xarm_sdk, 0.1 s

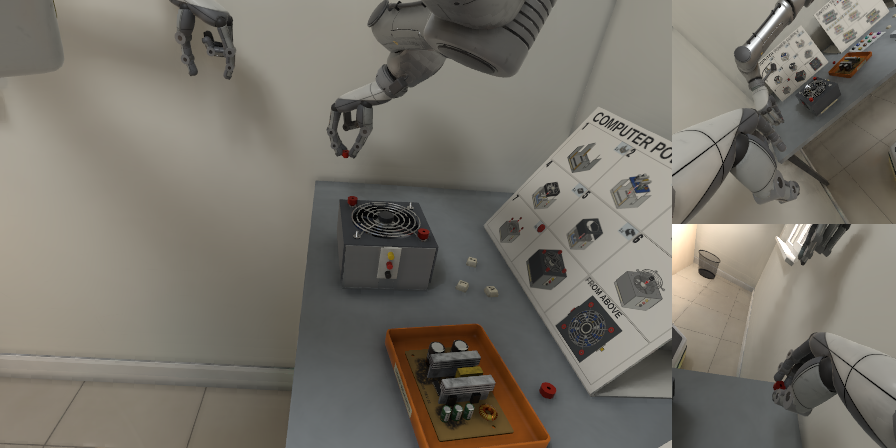R 665 44 134, 0 4 -100, -24 97 4, 9, tips 17 39 134, 26 65 135, 7 63 135, -11 46 61. L 497 256 272, 0 0 -100, -56 83 0, 31, tips 13 -18 134, 16 -84 136, 7 -47 80, -11 -43 71. Base. Camera -1 -447 438, 69 52 -50, 63 -77 7
right.set_servo_cartesian([665.4, 44.5, 134.1, 177.6, 0.5, -166.2])
right.set_gripper_position(75)
right.move_thumb(16.6, 38.7, 133.8)
right.move_index(26.0, 65.1, 135.3)
right.move_middle(7.1, 63.0, 134.8)
right.move_ring(-10.9, 45.5, 60.6)
left.set_servo_cartesian([497.2, 256.1, 271.8, -179.9, -0.1, -145.9])
left.set_gripper_position(258)
left.move_thumb(13.2, -17.8, 134.4)
left.move_index(16.3, -84.1, 135.8)
left.move_middle(6.9, -46.8, 79.9)
left.move_ring(-10.8, -43.5, 71.4)
base.move(0.0, 0.0, 0.0)

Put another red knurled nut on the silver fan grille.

right.set_servo_cartesian([655.0, 4.9, 137.5, 177.3, -0.2, -156.2])
right.set_gripper_position(0)
right.move_thumb(17.1, 48.8, 130.5)
right.move_index(24.7, 58.5, 133.3)
right.move_middle(6.9, 59.3, 133.2)
right.move_ring(-10.8, 46.9, 60.3)
left.set_servo_cartesian([497.2, 255.7, 271.8, -179.9, -0.1, -145.9])
left.set_gripper_position(257)
left.move_thumb(13.1, -17.8, 134.5)
left.move_index(16.3, -84.0, 135.8)
left.move_middle(6.9, -47.0, 80.0)
left.move_ring(-10.8, -43.5, 71.6)
